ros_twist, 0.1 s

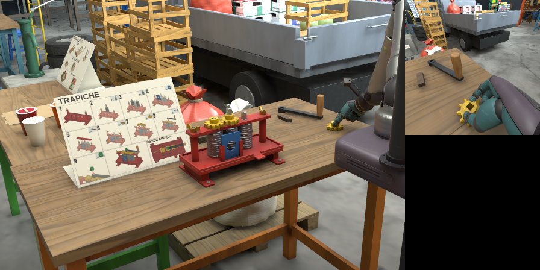R 551 -250 31, 48 39 -79, 64 -77 0, 12, tips 15 28 124, 15 66 125, 7 45 63, -10 42 56, -22 42 51. Base. Camera -736 1049 707, 81 -44 -37, -49 -87 -5

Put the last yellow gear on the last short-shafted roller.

twist: {linear: {x: -0.006, y: 0.027, z: 0.109}, angular: {x: 0.00, y: 0.00, z: 0.00}}
gripper: {position: 0.000}
thumb: {thumb_x: 0.000, thumb_y: 0.000, thumb_z: 0.000}
index: {index_x: 0.000, index_y: 0.000, index_z: 0.000}
middle: {middle_x: 0.000, middle_y: 0.000, middle_z: 0.000}
ring: {ring_x: 0.000, ring_y: 0.000, ring_z: 0.000}
little: {little_x: 0.000, little_y: 0.000, little_z: 0.000}
cmd_vel: {linear: {x: 0.000, y: 0.000}, angular: {z: 0.00}}
